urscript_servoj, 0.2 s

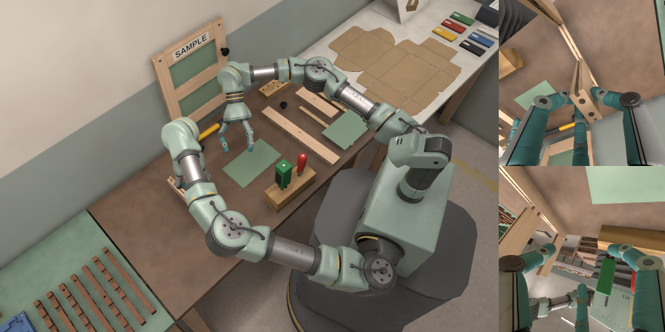R joints 100 20 -104 53 -66 112 -37, 544 -58 191, -43 59 -68, -84 -54 6, 88, tips 0 -52 146, 44 26 146, -45 26 146. L joints 110 20 -95 62 -118 124 70, 597 151 242, 1 0 -100, 33 94 0, 13, tips 0 22 146, 7 -7 142, -7 -7 142. Torso joints 277. Base. Camera 161 580 1233, 26 -47 -84, -89 -45 -3
servoj([1.7514, 0.3551, -1.8122, 0.9239, -1.1544, 1.9567, -0.6406]) # right
rq_move(97) # right
set_thumb([0.000, -0.052, 0.146]) # right
set_index([0.044, 0.026, 0.146]) # right
set_middle([-0.045, 0.026, 0.146]) # right
servoj([1.9240, 0.3540, -1.6591, 1.0867, -2.0539, 2.1694, 1.2147]) # left
rq_move(232) # left
set_thumb([0.000, 0.022, 0.146]) # left
set_index([0.007, -0.007, 0.142]) # left
set_middle([-0.007, -0.007, 0.142]) # left
set_torso([0.277])
set_base([0.000, 0.000, 0.0000])

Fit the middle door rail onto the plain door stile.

servoj([1.7504, 0.3495, -1.8146, 0.9123, -1.1561, 1.9644, -0.6485]) # right
rq_move(96) # right
set_index([0.045, 0.026, 0.146]) # right
set_middle([-0.045, 0.027, 0.146]) # right
servoj([1.9070, 0.3527, -1.6602, 1.0835, -2.0546, 2.1598, 1.2175]) # left
rq_move(255) # left
set_thumb([0.000, 0.000, 0.134]) # left
set_index([0.007, 0.006, 0.139]) # left
set_middle([-0.007, 0.006, 0.139]) # left
set_base([0.000, 0.000, -0.0006])
